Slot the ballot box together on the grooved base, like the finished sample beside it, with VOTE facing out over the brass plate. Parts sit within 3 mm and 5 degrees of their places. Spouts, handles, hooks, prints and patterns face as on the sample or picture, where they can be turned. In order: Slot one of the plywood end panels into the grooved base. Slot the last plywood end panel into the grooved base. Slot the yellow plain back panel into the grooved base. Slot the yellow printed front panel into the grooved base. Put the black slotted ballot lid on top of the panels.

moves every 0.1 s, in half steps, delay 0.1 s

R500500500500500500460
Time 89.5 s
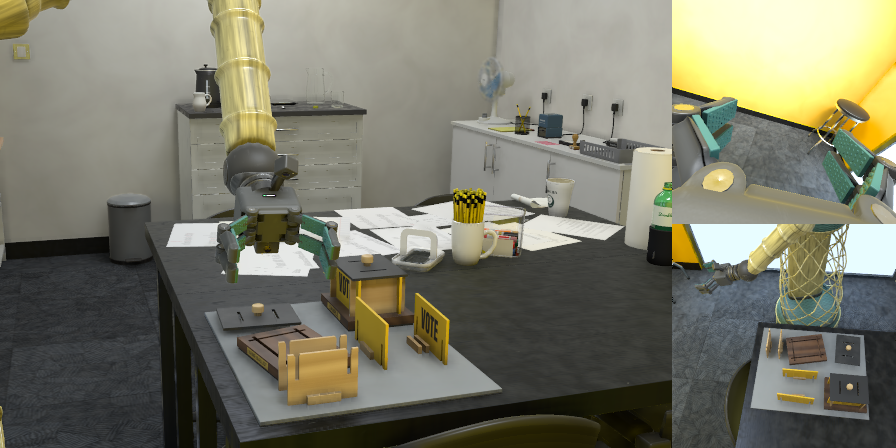C514 R488570494526533409404496472112e447458617

R500504515503498503460e500486492
R499512535506492507460e500462477
R499520558509486512460e491456482
R500528572513480517460e483458490
R500528581513474519469e490448476
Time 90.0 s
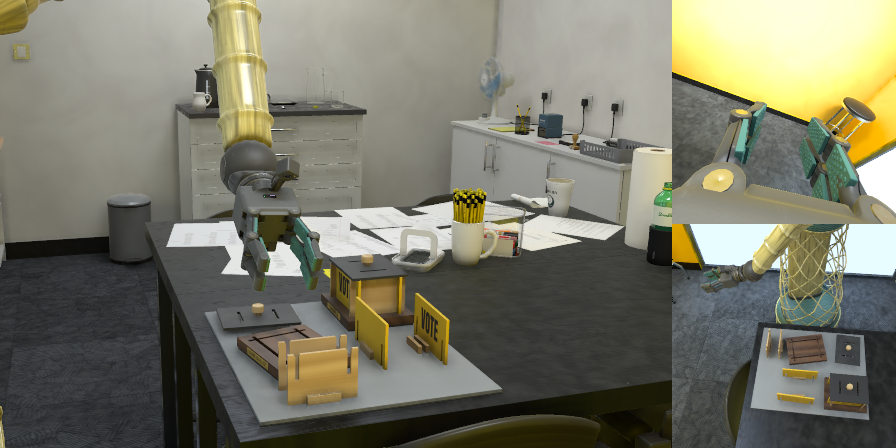C514 R488574503530540413407492464052e446452614

R502528580516472521500e491448473
R503528574516472521500e484462488
R501528568515472519500e482472496
R501524568515470519500e486474493
R501524566513470519500e494470483
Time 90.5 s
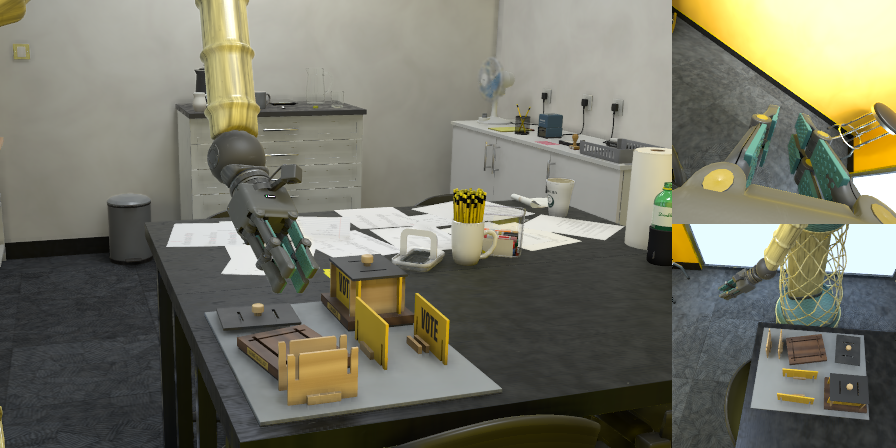C514 R489581523542556429422483440025e442441611

R500522562512470515500
R502524562512468515500
R502522562512468515500
R502522562512468513500
R501522560513466511500
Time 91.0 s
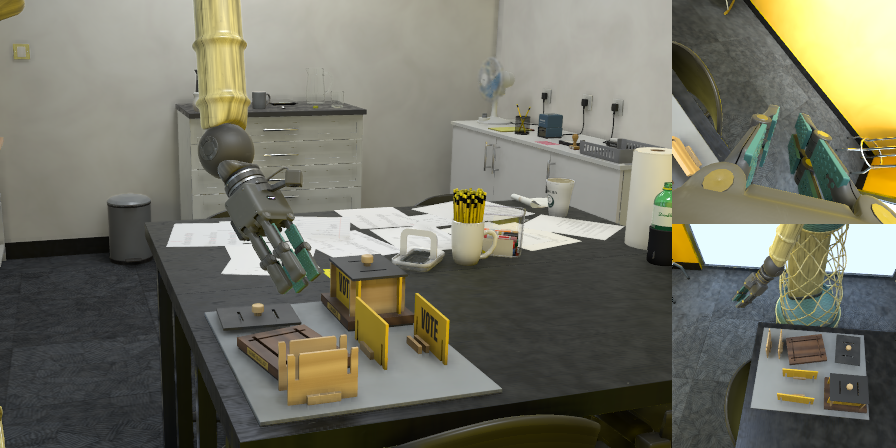C514 R489588543551571452448480417025e443433603

R501522560513466511500
R503524559511466510500
R502524562511464510500
R500526564512464507500
R502528562512464505500
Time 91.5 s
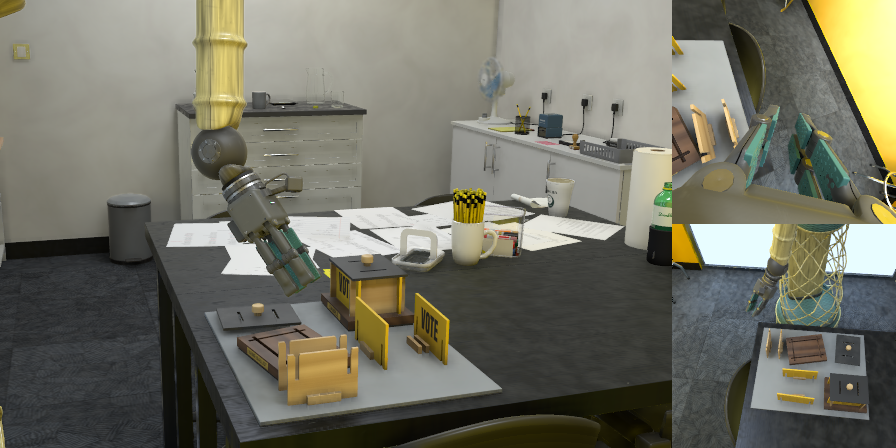C514 R490594558556579474476485404025e449430592

R502532564510464506500
R501534566510464506500e553522432
R499540568511464503500e572534405
R501546566513464501500e579550392
R503548553510468499500e574558402
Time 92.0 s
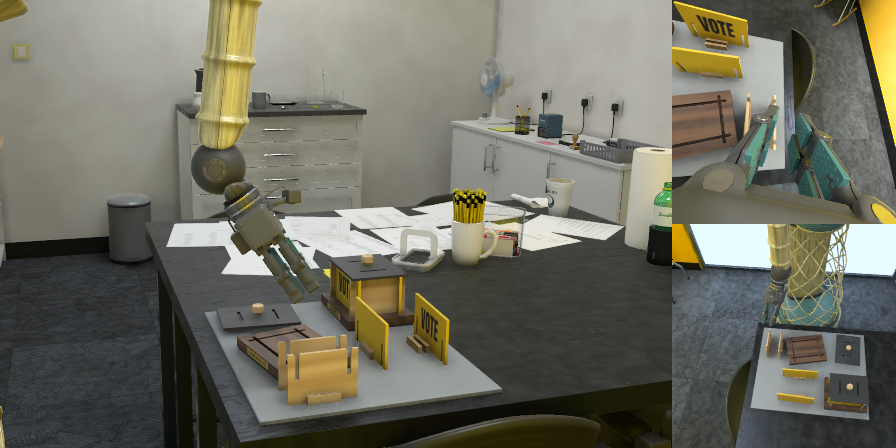C514 R490603576558582500509494401025e461435576

R502544539508476500500e557556425
R498540532506480498500e552556429
R496538526504484499500e555564403
R497538513504488499500e557572380
R501534504504492501500e544566391
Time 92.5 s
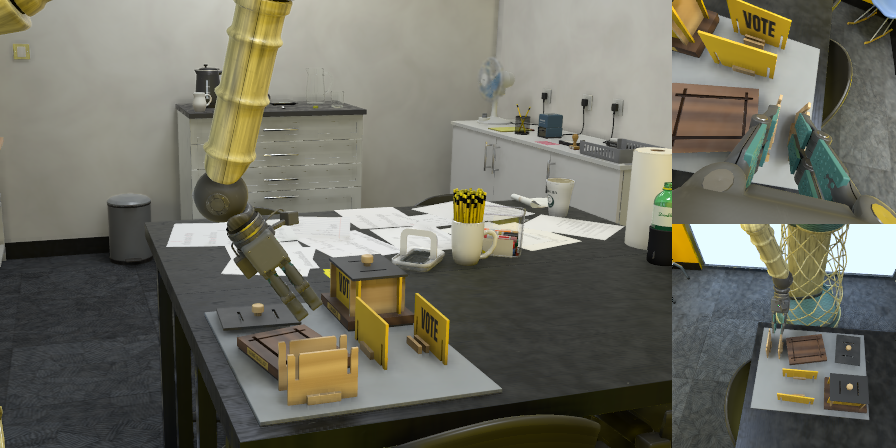C514 R490614586557581516529499404025e477450555

Re522540434
hold
R497498503
hold
hold
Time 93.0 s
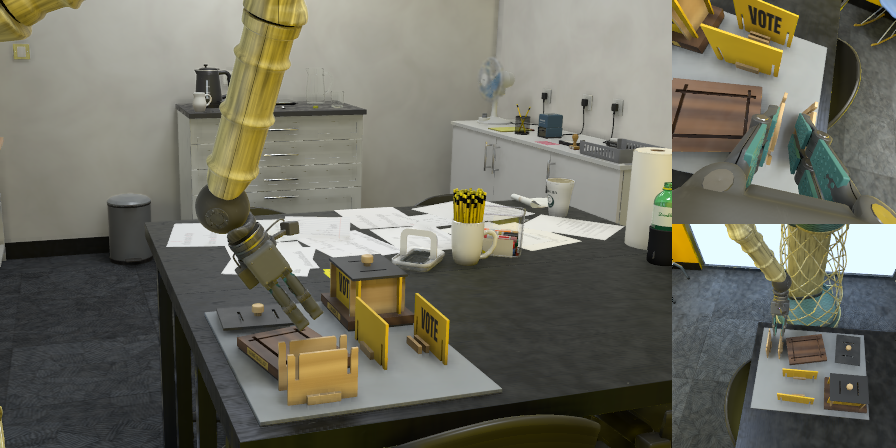C514 R490617587556581518531500405025e482459540

hold
R501500496
R499500498e503504489
hold
hold
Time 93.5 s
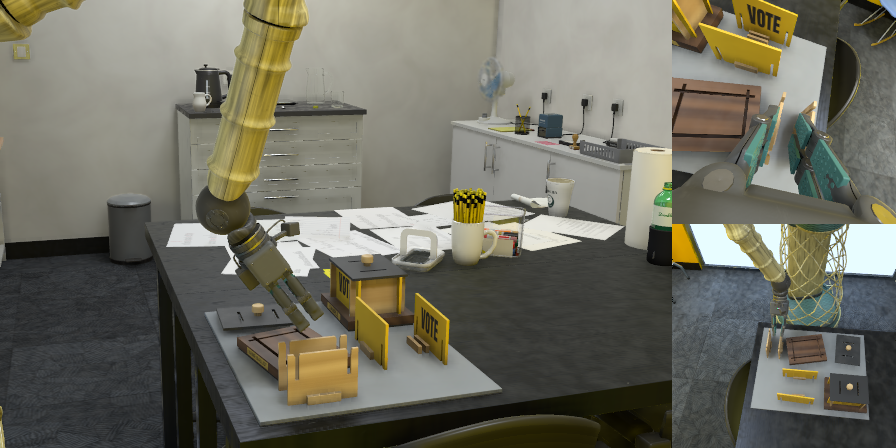C514 R491617586556581518531500405025e483460539

hold
hold
R498498501
hold
hold
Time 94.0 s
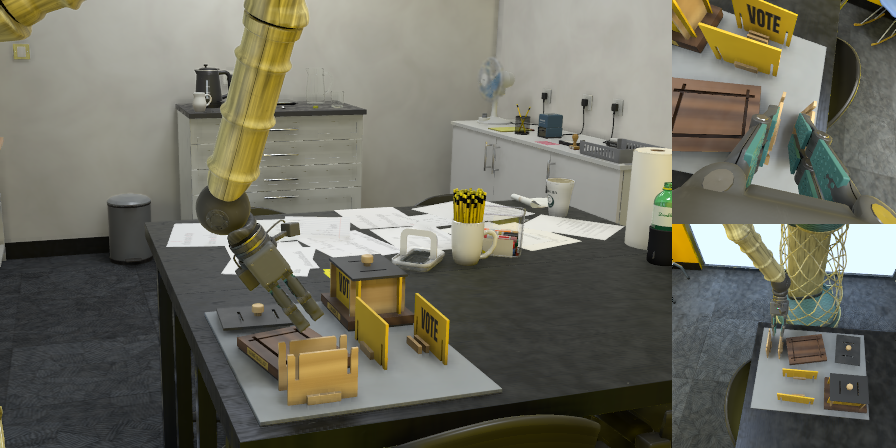C514 R491617586556581518531500405025e483460539

hold
R503514510499498498500e509526487
R505530517501498496500e520554472
R508548514e526582450
R513556509502498499500e526596419
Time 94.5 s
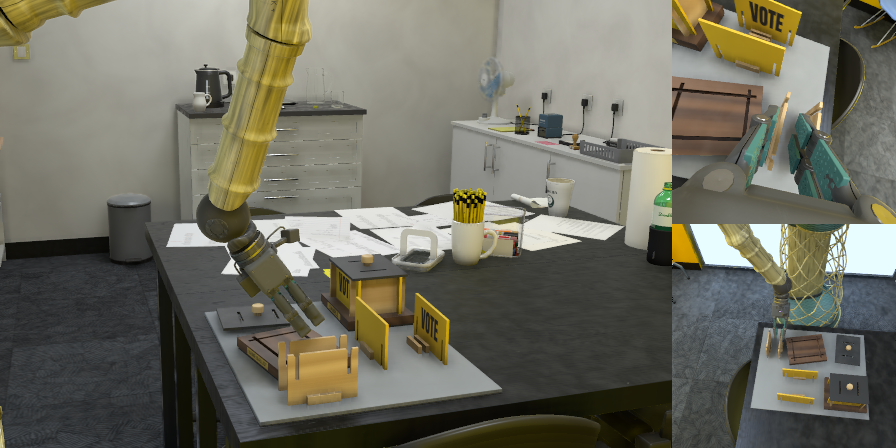C514 R492623588558580519532500405025e486470533

R512560507e522606410
R512554505e514604410
R509542504e506588420
R507530502e500570430
R502516501e499542455
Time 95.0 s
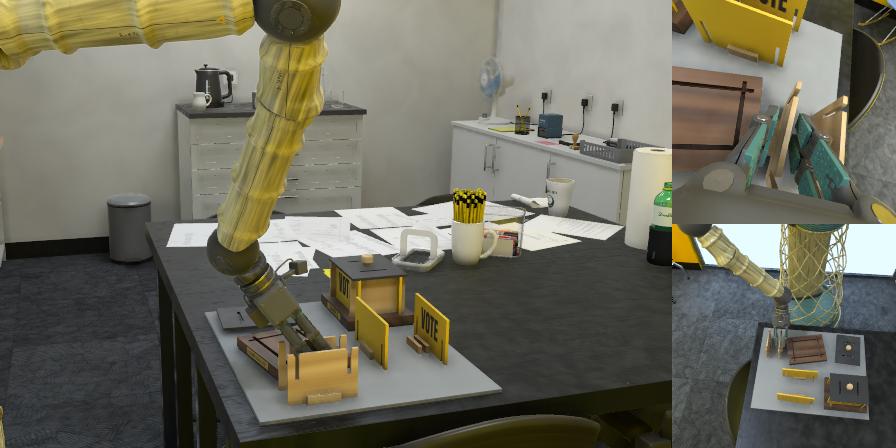C514 R495636590557580519532500405025e489494513

hold
hold
hold
hold
hold
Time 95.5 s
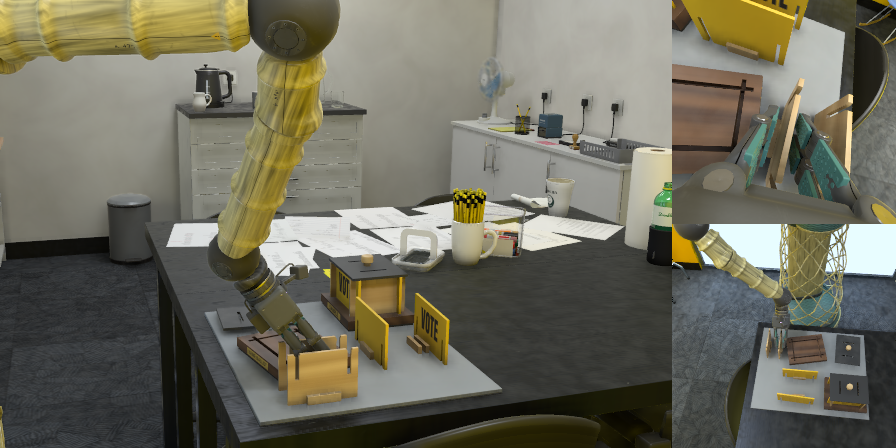C514 R495637589557580520532500405025e489496511

R499498502
hold
hold
hold
hold
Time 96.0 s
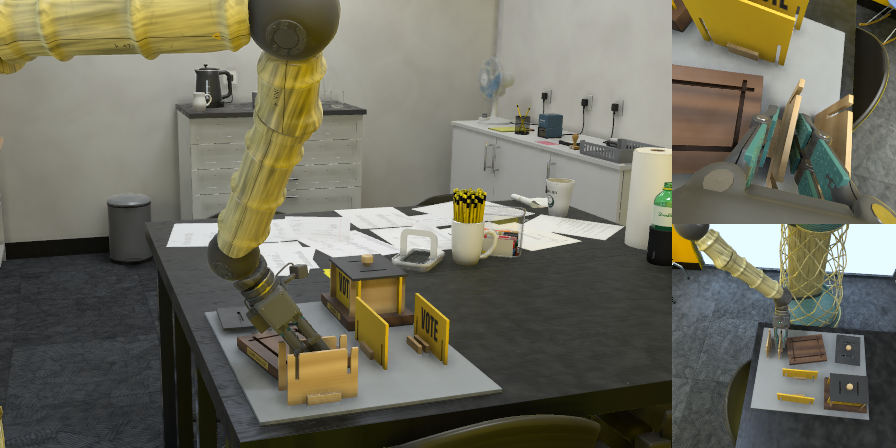C514 R495636590557580520532500405025e489496511

R499498502500500500475
R499498502
hold
R500500500
hold
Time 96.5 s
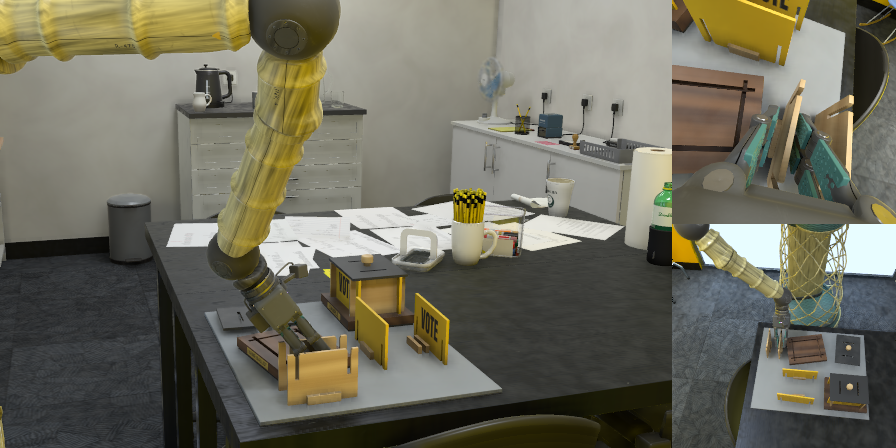C514 R495636590557580520532500405025e489496511

hold
hold
hold
hold
hold
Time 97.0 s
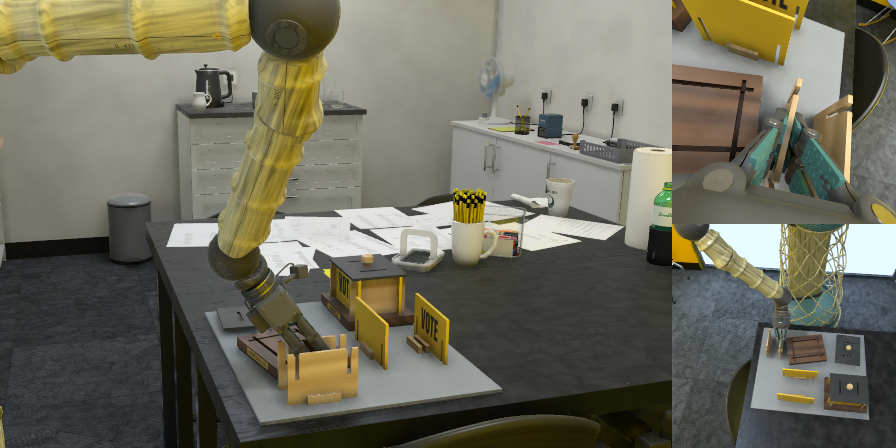C514 R495637590557580519532500405005e489496511

hold
hold
R499476502
R497452505
R491438521500498500500
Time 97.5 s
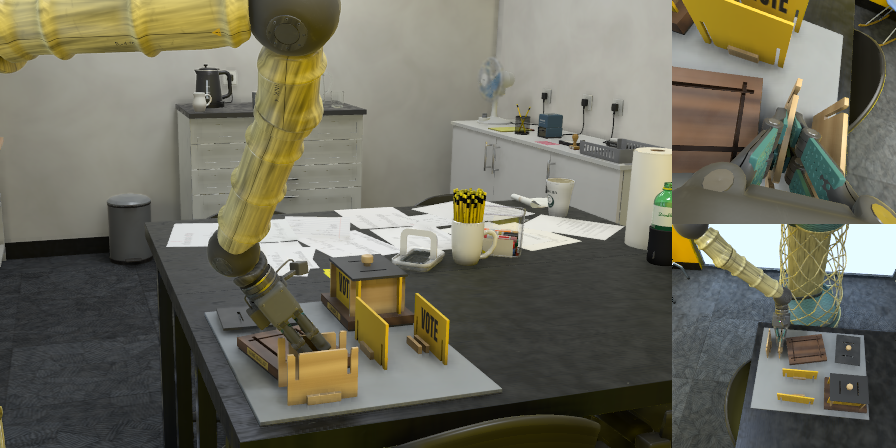C514 R495632590557580519532500405005e489492510

R482438542501496502500e497458511
R475458569499492502500
R465484588499488504500
R461496597499486504500e505496592
R461498597499484504500e502502586
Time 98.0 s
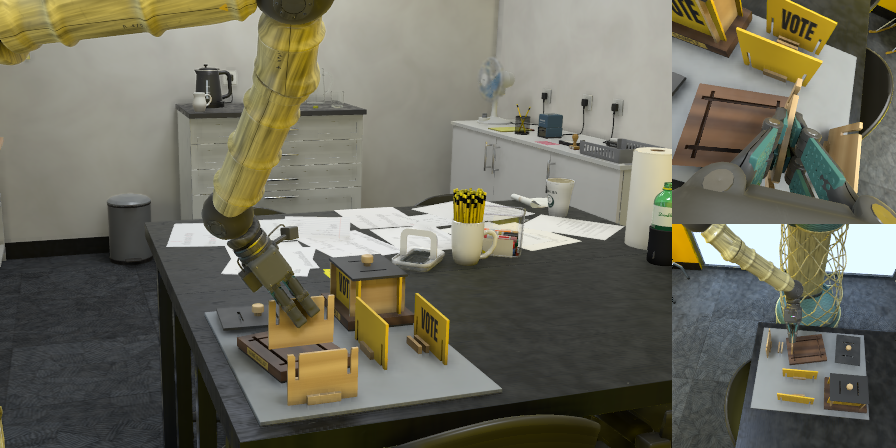C514 R489623606554581523539500408005e489485520

R461500595499484504500e500500587
R462502591499486504500e498498585
R467504581499488504500e496502571
R472508567501492504500e494506564
R479510547501494502500e497510542
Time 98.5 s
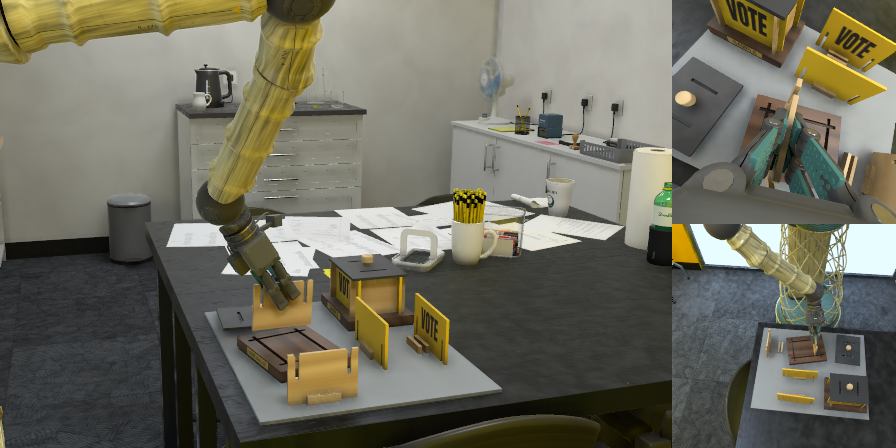C514 R480624630548583528550500413005e489485543

R485514529e499514527
R493510514e500510515
Re500500506
hold
hold
